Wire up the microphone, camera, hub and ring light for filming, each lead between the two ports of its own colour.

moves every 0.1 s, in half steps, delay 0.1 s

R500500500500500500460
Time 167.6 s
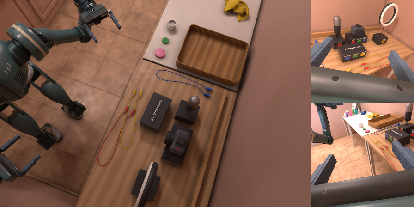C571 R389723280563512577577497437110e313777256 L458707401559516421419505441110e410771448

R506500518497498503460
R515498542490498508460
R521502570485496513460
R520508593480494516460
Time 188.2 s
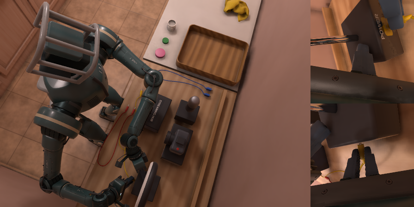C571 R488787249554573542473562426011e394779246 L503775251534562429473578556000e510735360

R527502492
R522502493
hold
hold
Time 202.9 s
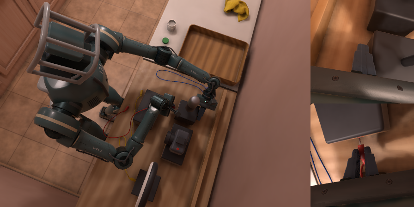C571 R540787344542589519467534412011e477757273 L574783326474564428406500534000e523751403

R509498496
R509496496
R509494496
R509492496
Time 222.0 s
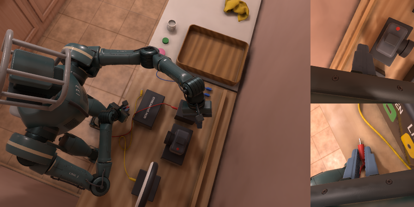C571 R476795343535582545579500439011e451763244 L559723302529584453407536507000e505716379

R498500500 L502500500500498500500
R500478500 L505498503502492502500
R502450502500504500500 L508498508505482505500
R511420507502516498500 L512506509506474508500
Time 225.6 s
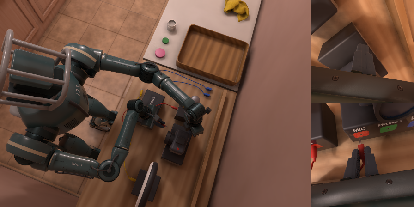C571 R525780316564573476465500406011e465738258 L560771305511597477539474412000e504736371

L498502498500498500500
hold
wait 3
L502500502
hold
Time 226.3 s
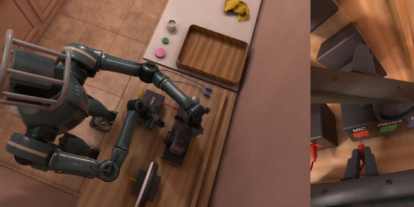C571 R525780316564573476465500406011e465738258 L560771305511597477540474412000e504736371

hold
hold
R505510497503502505500 L497514497
R512518494504502509500 L495528497
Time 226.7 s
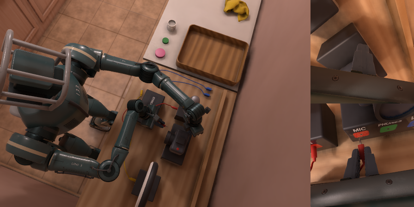C571 R525780316564573476465500406011e465738258 L560771305511597477540474412000e504737371

R514524493505502513500 L495532497
R512522494505502513500 L498526500
R510518494504502511500 L498520500
R509514496503502507500 L500524500
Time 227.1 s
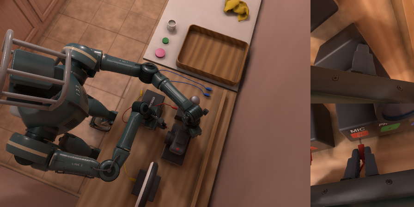C571 R528784314556580478464500407011e465740259 L559776304511596476540474412000e504739372

R511510496 L500526500
R511506496502500502500
R512502494
R512500494
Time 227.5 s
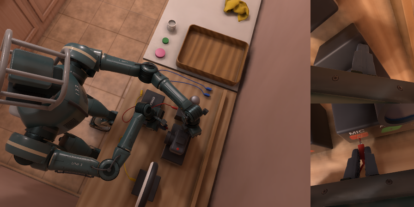C571 R530786314554582479463500407011e465740259 L559776304512596476540473412000e504739372

R514500493
R515502495
R513502495
hold
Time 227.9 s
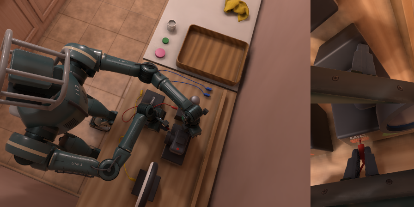C571 R531786313553582479463500407011e465740260 L559776304512596476540473412000e504739372

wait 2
R507500495
hold
R507498495
R507496495
R507496495
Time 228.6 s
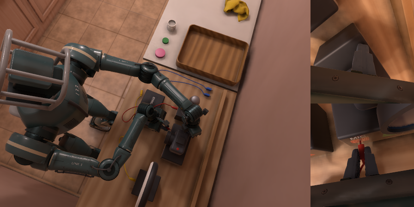C571 R531786313553582479463500407011e465740259 L559776304512596476540473412000e504739372

R507500497
R507504497
R507506497
R507508495
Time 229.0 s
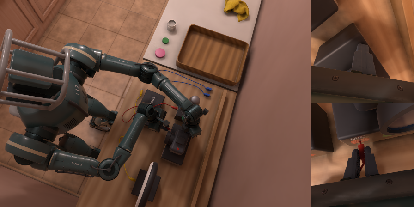C571 R531785313553582479463500407011e465740260 L559776304512596476540473412000e504739372

R507510495
R507510495
hold
R507502495
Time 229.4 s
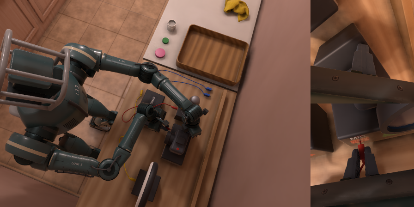C571 R531786313554582479463500407011e465740259 L559776304512596476540473412000e504739372

hold
R509500496
hold
hold
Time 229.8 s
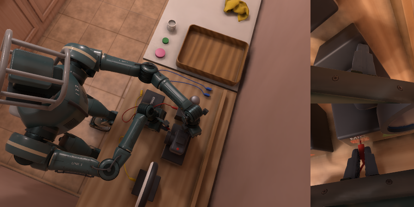C571 R531786313553582479463500407011e465740260 L559776304512596476540473412000e504739372

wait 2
R509500498
R509498498
hold
R508502500
R508504500
R509506498
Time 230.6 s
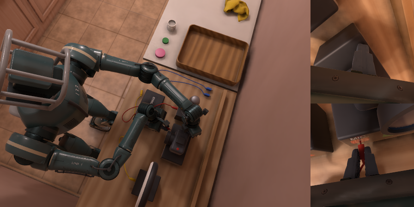C571 R531786313553582479463500407011e465740260 L559776304512596476540473412000e504739372

R507510497
R507512497
R505508497
R503504495
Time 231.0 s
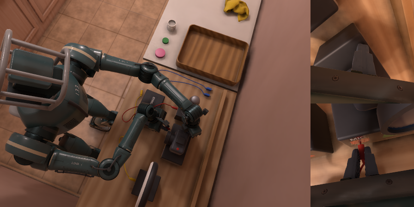C571 R532786313554581478463500407011e465740260 L559776304512596476540473412000e504739372

R503502495
R503500495
R503498495
R505496497
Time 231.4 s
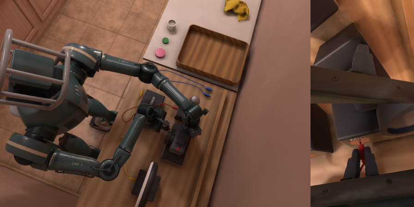C571 R532786313554582480464500407011e465740259 L559776304511596476540473412000e504739372

R505492497
R504490499
R504494499
R504498499
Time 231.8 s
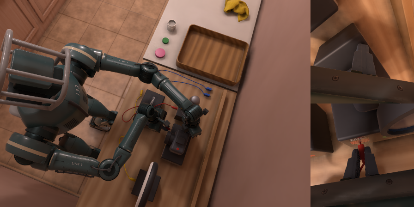C571 R532786313553582479463500407011e465740259 L559776304511596476540473412000e504739372

R507502497
hold
hold
R513502495 L498522500
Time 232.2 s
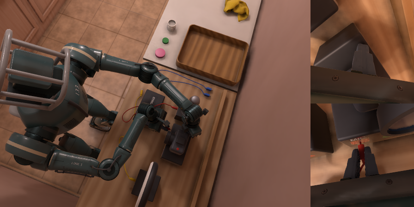C571 R532786313553582479463500407011e465740260 L559776304512596476540473412000e504739371

R518500492 L498518502
R523500489 L496516501
R530500486
R530500484
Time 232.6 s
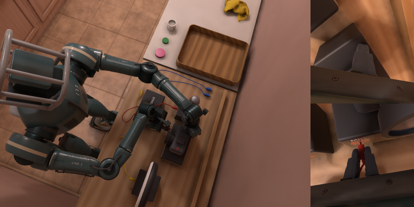C571 R533786313552583479463500407011e465740260 L559776304512596476540473412000e504739372

R529500482 L493516503
hold
hold
hold
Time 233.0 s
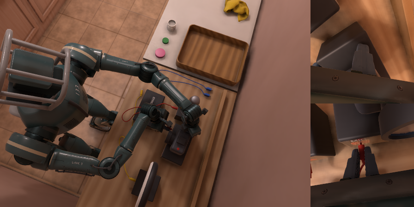C571 R534786313552583480463500407011e465739261 L559776305512596476540473412000e504739373

R522500483 L496518501
R525500481 L494522501
R527500480
R528500478
hold
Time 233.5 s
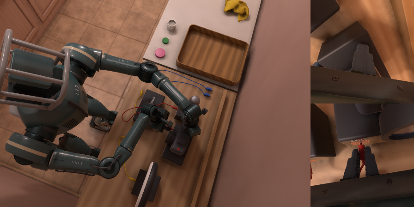C571 R535786313551583480463500407011e465739261 L559776305513596476540472412000e504740373

L496524501
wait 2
R525498479 L494526501
R528498478 L493528503
R532498477 L493530503
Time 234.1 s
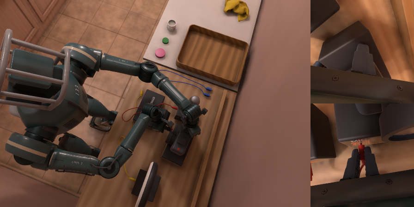C571 R536786313551584480463500407011e465739262 L559776305513596475540472413000e504740373

R534498475
hold
hold
R523500481
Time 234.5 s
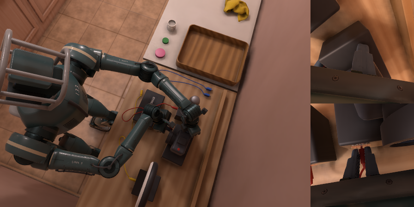C571 R537786312551583480463501407011e465739262 L559776305513596475540472413000e504740373

hold
R523500481495502493500
R522500485495506493500
R519500490497510493500
R514500493497508493500 L494526501
R507500497 L496522501
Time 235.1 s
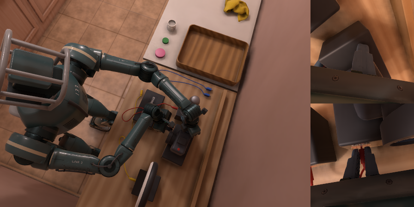C571 R537786312551583478459500409011e466739263 L559776305513596475540472413000e504740373

R500500498 L498520502503502505500
R496500501 L498516502
hold
hold
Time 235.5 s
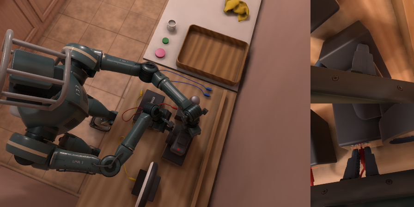C571 R537786312553581477459501409011e466739263 L559776305511596476540473412000e504739373

R498500500500502500510
R498500500500502500508
hold
hold
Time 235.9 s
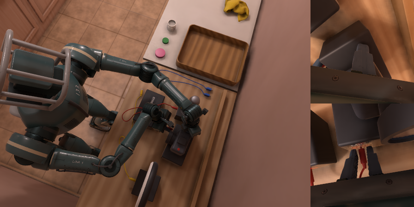C571 R537785312553581476458501409019e466739263 L559776305511596476539473412000e504739373

R491504504
R482506508 L498516502
R477506511
R477506511
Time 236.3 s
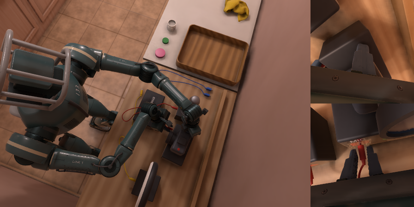C571 R534786313553581476458501409019e465740262 L559776305511596476539473412000e504739373

R477506511
R477506509
R486504507
R495502503
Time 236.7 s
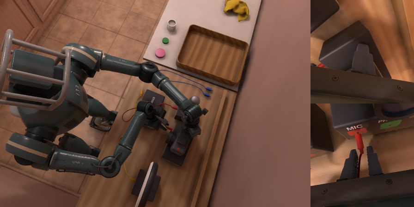C571 R529787315553581476458501409019e465741262 L559776305511596476539473412000e504739373

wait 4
R502502500
hold
R502502500
hold
hold
R502502500500500500481
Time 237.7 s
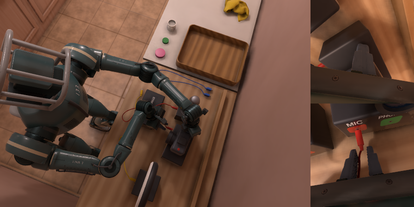C571 R529787315553581476458501409019e465741262 L559776305511596476539473412000e504739373

hold
hold
R500500498
hold
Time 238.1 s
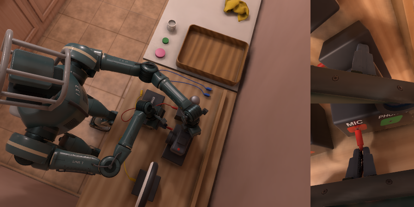C571 R529787315553581476458501409005e465741262 L559776305511596476539473412000e504739373

hold
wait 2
R509500496
R518500492 L495516503
R527500488
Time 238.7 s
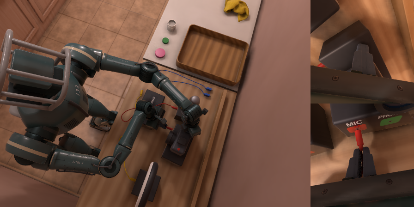C571 R529787315553582476458501409005e465741262 L559776305512596476539473412000e504739373

R537502482 L493516505
R540502478 L493516505
R534500479 L493516505e497512503
R530502478 Le498510498
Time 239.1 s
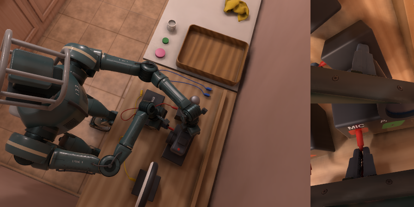C571 R532787315552583477459501409006e465740263 L558776305512596475539473412000e504740374

R523502479
hold
R517502479497502497500
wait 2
R519502488497508495500
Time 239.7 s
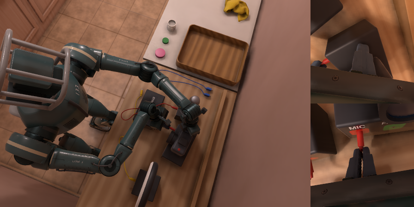C571 R533787315552583478460501409005e465740263 L558776305512596476539473412000e504741374

R518502494499510496500
R513502497499508496500
R504502499 L498516500
R500502500
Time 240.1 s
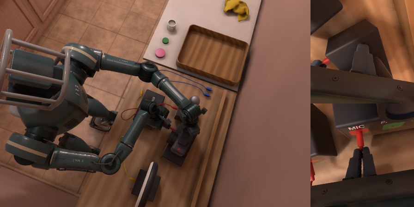C571 R534787315551582475455501411005e466740265 L558776305512596476539473412000e504741374

R498502502
hold
R497502503500500502500
hold
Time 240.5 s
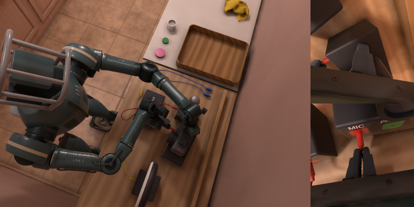C571 R534787315553581475455502411005e466740265 L558776305511596476539473412000e504740374

hold
R498502502502498502518
hold
R500500498500500500500
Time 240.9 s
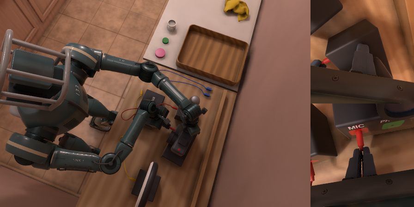C571 R533787315552581475455501411015e466740265 L558776305511596476539473412000e504740374

L498516502
R495492505 L498502502
R481472510 L500476502
R476452515506496499500 L499438504
